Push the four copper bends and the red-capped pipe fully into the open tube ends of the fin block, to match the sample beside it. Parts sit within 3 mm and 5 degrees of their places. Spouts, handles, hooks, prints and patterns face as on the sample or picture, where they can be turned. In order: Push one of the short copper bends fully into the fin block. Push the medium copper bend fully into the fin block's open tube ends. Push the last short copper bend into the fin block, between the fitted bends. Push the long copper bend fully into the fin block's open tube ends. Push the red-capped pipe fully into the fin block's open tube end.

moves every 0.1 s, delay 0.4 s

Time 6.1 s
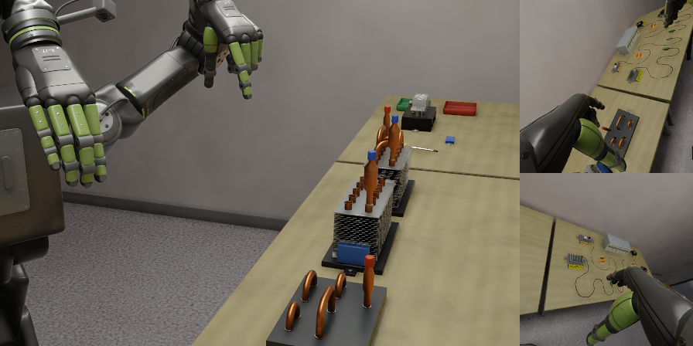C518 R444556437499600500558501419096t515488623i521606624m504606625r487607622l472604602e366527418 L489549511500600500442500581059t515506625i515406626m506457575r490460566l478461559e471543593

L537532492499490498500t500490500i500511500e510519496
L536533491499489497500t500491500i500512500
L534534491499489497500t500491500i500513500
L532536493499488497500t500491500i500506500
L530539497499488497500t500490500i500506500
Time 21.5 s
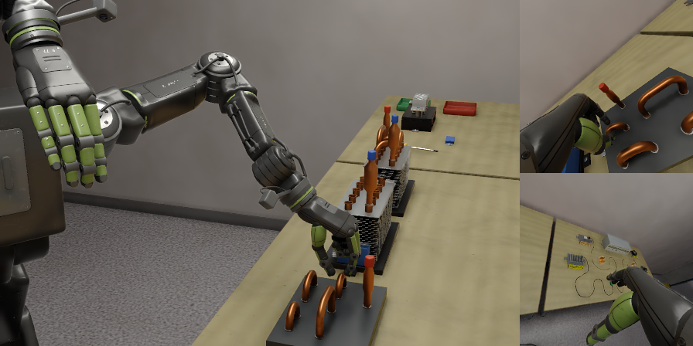C518 R444556437499600500558501419096t515488623i521606624m504606625r487607622l472604602e366527418 L535633517513599494407515534007t515469624i516438625m506456574r490460566l479461559e477557593

hold
hold
hold
hold
L499506499
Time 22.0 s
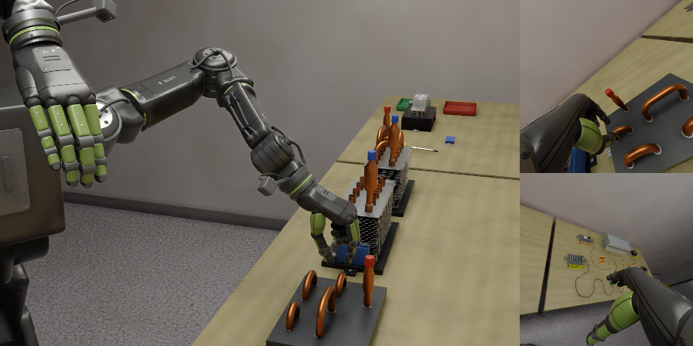C518 R444556437499600500558501419096t515488623i521606624m504606625r487607622l472604602e366527418 L535628518514599494407515534007t515469624i516437626m506456574r490460566l479461559e475555594

L500514499
L500515500
L500510500
L500504500
L499500500
hold
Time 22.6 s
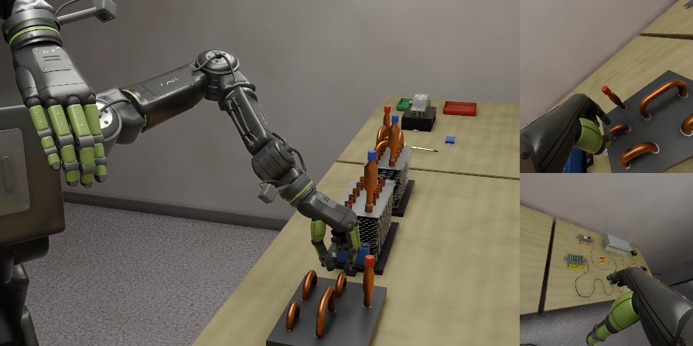C518 R444556437499600500558501419096t515488623i521606624m504606625r487607622l472604602e366527418 L535633517513599494407515534007t515469624i516437626m506456574r490460566l479461559e477557593

Lt500496501i500506500
hold
Lt500495500i501507500
Lt500494500i501507500
Lt500494500
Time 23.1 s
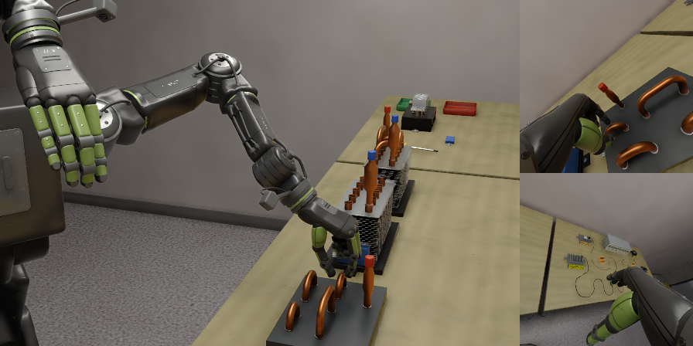C518 R444556437499600500558501419096t515488623i521606624m504606625r487607622l472604602e366527418 L535634517514599494407515534006t515468624i515438626m506456574r490460566l479461559e478557593

Lt500497499i500504498
Lt500494497i501508496m500500499r500500499l500500499
Lt501493496i502509496m500500497r500500497l500500498
Lt501492497i501509497l500500497
Lm500500497r500500497
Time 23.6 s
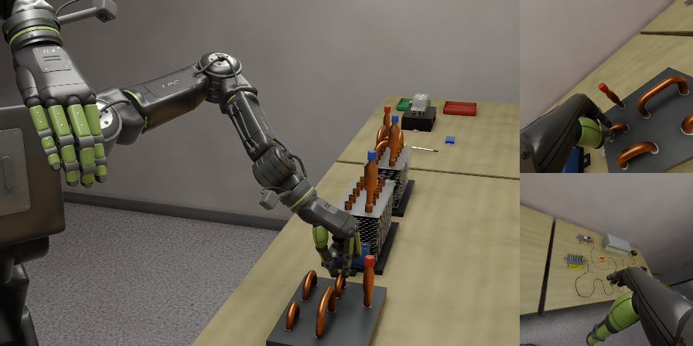C518 R444556437499600500558501419096t515488623i521606624m504606625r487607622l472604602e366527418 L535634517514599494407515534000t515463625i516444627m506456574r490460566l479461559e478557593

Li501506499m500500497r500500497l500499498
Li501506498m500500497r500499498
Ll500499499
L499499500
hold
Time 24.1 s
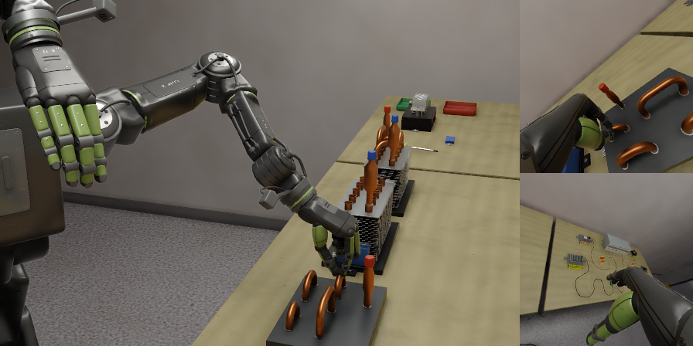C518 R444556437499600500558501419096t515488623i521606624m504606625r487607622l472604602e366527418 L535634517514599494407515534000t515460623i517448625m506456570r490460562l479461556e478557593

Li501506498m500500499r500499499l500500499
Lt500493499i501507498r499499498
L499499500t501492498i502508497m500500498l500499498
Lt501491497i502509496m500500497r500499498
L499499500t501490497i502511496r500499498l501499498
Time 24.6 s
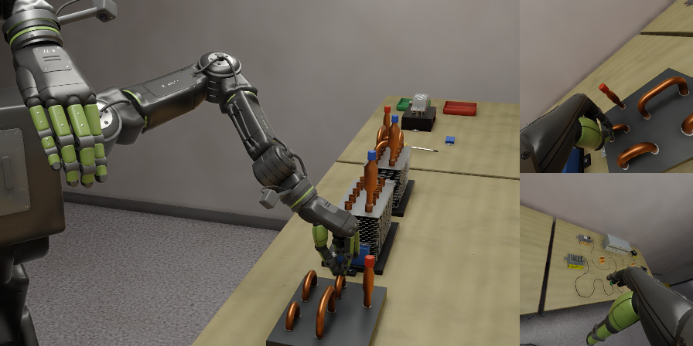C518 R444556437499600500558501419096t515488623i521606624m504606625r487607622l472604602e366527418 L536634517514599494407515534000t515460623i517449625m506456567r490459560l478460555e478557593

Li501510496m500499498r500499498l500499498
Lt501492497m500499498
Lt501494497i501506497m500499500l501500500
Lt500502499i500498500m500501505r500502503l500500502
Lt500509500i499488501m500502508r500504505l500501504
Lt500511501i498486501m500500506r500501505l501502506
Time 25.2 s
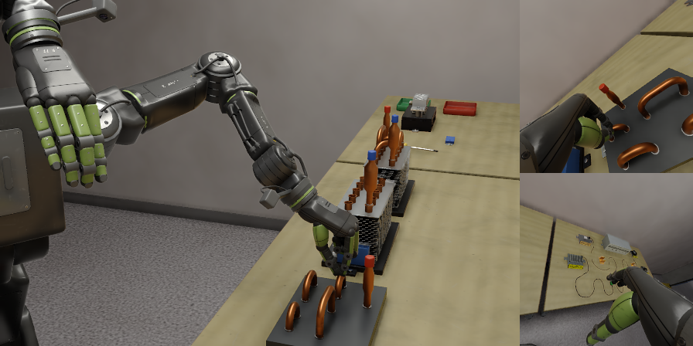C518 R444556437499600500558501419096t515488623i521606624m504606625r487607622l472604602e366527418 L536634517514599494407515534000t515459624i517449625m506455564r490457557l478458552e478557593

Lm500500503r500500503l501502505
Lm500500502r500500502
Lt500501500m500500502r500500502l500500502
Lm500500502r500500502
Li500501500m500500502r500500502l500500501
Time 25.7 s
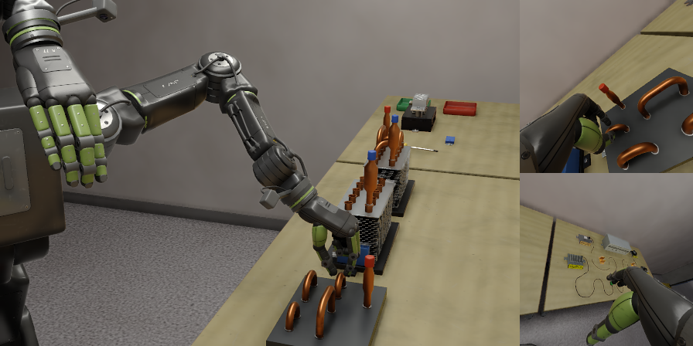C518 R444556437499600500558501419096t515488623i521606624m504606625r487607622l472604602e366527418 L536634517513599494407515534009t515470624i516436626m507456571r490459563l479460558e478557593

Li500501500r500500502
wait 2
L498502501
L498506502501500499500
L499506501t500499500
L499503500
hold
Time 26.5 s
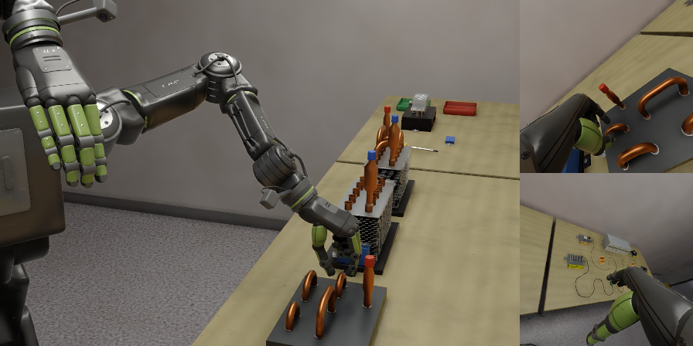C518 R444556437499600500558501419096t515488623i521606624m504606625r487607622l472604602e366527418 L536634517514599494407515534009t515470624i515436626m507456574r490460566l479461559e478557593

hold
Lt500497500i500505500
hold
Lt500497500i500505500
Lt500497500i501505500
Lt500497500i501506500
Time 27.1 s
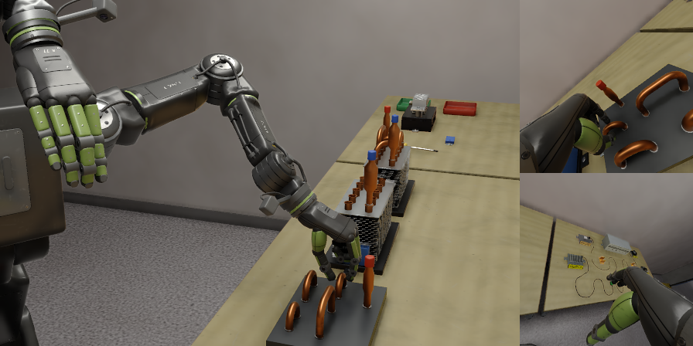C518 R444556437499600500558501419096t515488623i521606624m504606625r487607622l472604602e366527418 L536636518514599495407515534008t515469624i515436626m507456574r490460566l479461559e478558592

Lt500501500i501502499
Lt500496499i501506498m500500499r500500499
Lt501491497i501509496m500500497r500500497l500500498
Lt501488496i501511496l501500497
Lm500500497r500500497
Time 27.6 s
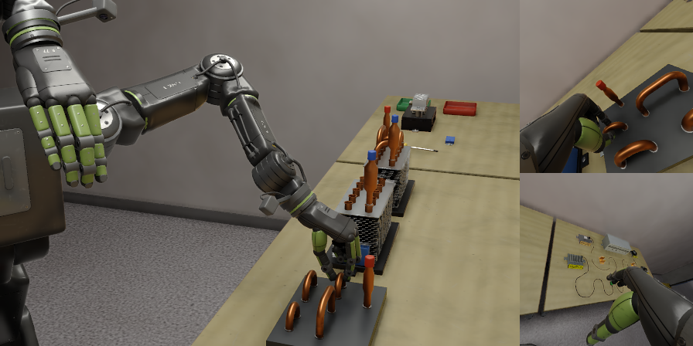C518 R444556437499600500558501419096t515488623i521606624m504606625r487607622l472604602e366527418 L536636517514599495407515534003t515467624i516442627m507456574r490460566l479461559e478558592

Lt501489497i502511497m500500497r500500497l501499498
Li502511496m500500497l500500498
Lm500500497r500500497l500500498
Lm500500497l500500498
L499496500t501490497m500500497r500499497l500499498
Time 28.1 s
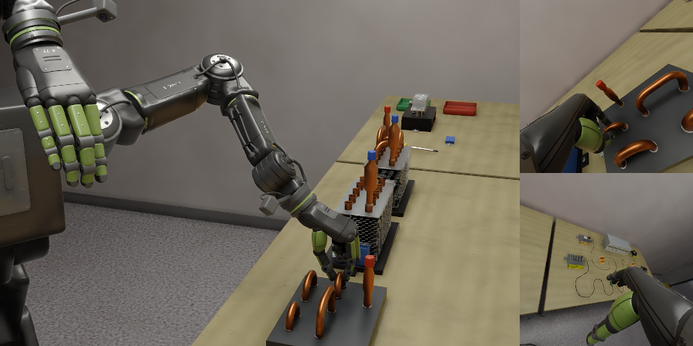C518 R444556437499600500558501419096t515488623i521606624m504606625r487607622l472604602e366527418 L536636518514599495407515534001t515466624i516443625m507456571r490460563l479460557e478558592

L499492500
L498486501i501510497m500500497r500499498l500499498
L499482501
L507478502i501509497m500499498r500499498l500499498
L516475505499500500500
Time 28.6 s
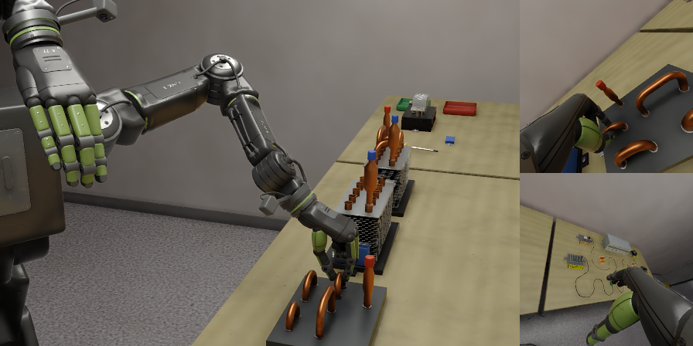C518 R444556437499600500558501419096t515488623i521606624m504606625r487607622l472604602e366527418 L536635517514599495407515534001t515466624i516444625m507456566r490459558l478459553e478558593

L528474510m500499499
L537474516r499499499
L540474520
L539475524
L537477528
